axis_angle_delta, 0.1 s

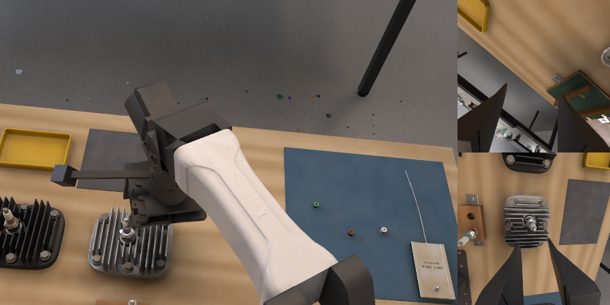R 239 -121 135, 16 14 -98, 93 30 19, 40. L 328 316 120, 49 -17 -85, -36 85 -38, 75. Camera -124 -212 832, 57 -5 -82, 9 -99 12

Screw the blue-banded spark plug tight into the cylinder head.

right position: -0.8 -0.8 1.6; rotation: 0.51 -0.74 0.45 10.2
left rotation: 0.12 0.31 0.94 0.1
